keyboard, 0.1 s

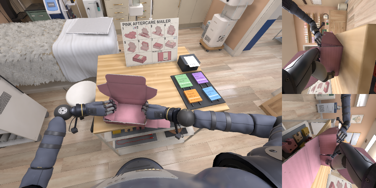R 38 563 305, -26 63 73, -96 -11 -25, 0, tips 14 42 124, 21 54 126, 3 54 125, -12 53 122, -27 51 109. L -172 565 320, 42 60 69, -91 24 35, 35, tips 15 -21 124, 20 -75 125, 4 -67 125, -13 -61 122, -27 -64 109. Base. Head -8 54. Camera 1482, 0 81 59, 100 0 0

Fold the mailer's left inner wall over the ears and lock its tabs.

L> s1 q1 j1 x35 thumb 1 -11 -4 index 0 5 -1 middle 1 3 0
